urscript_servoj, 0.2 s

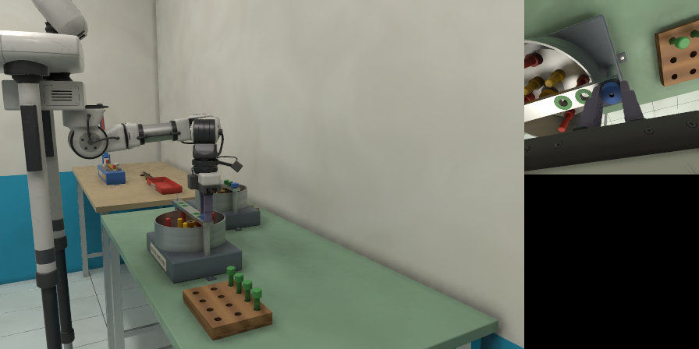R joints -8 95 86 115 84 91 71, 529 -339 988, 0 0 -100, 5 -100 0, 25. Torso joints 687. Base. Camera 283 -1406 1290, 35 92 -17, 94 -35 1
servoj([-0.1414, 1.6560, 1.5081, 2.0006, 1.4640, 1.5902, 1.2330])
rq_move(197)
set_torso([0.687])
set_base([0.000, 0.000, 0.0000])

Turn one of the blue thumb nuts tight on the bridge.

servoj([-0.1447, 1.6388, 1.4971, 2.0031, 1.4742, 1.6001, 1.7120])
rq_move(220)
set_base([0.000, 0.000, -0.0001])
